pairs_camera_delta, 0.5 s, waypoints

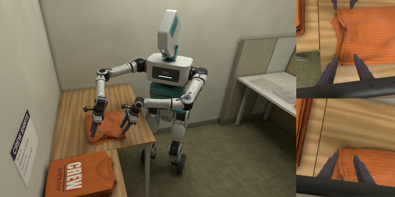R -379 234 1359, -33 84 44, -28 -53 80, 50. L -178 217 1396, -47 74 48, -28 -64 71, 50. Base. Camera 1771, 2 -85 -52

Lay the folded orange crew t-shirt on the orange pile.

R: position x=-2 y=+52 z=+3 rotation rx=+8.1 ry=-0.4 rz=+1.3 | L: position x=-12 y=+42 z=+15 rotation rx=+0.1 ry=+0.5 rz=+0.3 | base forward=+0 left=+0 turn_left=+0.0
